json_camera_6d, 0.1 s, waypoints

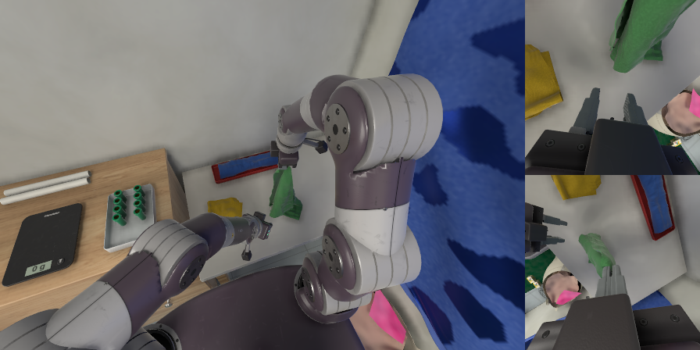R 64 -32 694, -4 42 91, -3 -91 42, 2. L 3 179 803, 26 14 96, 89 34 -29, 39. Base. Head -20 52. Camera 823, 0 -61 -79
{"right": {"position": [0.064, -0.032, 0.694], "rotation": [-0.999, 0.007, -0.050, -0.027, -0.909, 0.417], "gripper": 0.002}, "left": {"position": [0.003, 0.179, 0.803], "rotation": [0.365, -0.930, 0.038, 0.894, 0.339, -0.294], "gripper": 0.039}, "base": [0.000, 0.000, 0.000], "head": [-0.350, 0.908]}

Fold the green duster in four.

{"right": {"position": [0.064, -0.031, 0.694], "rotation": [-0.999, 0.006, -0.049, -0.026, -0.909, 0.416], "gripper": 0.000}, "left": {"position": [-0.018, 0.194, 0.808], "rotation": [0.428, -0.895, 0.124, 0.876, 0.377, -0.301], "gripper": 0.039}, "base": [0.000, 0.000, 0.000], "head": [-0.343, 0.908]}
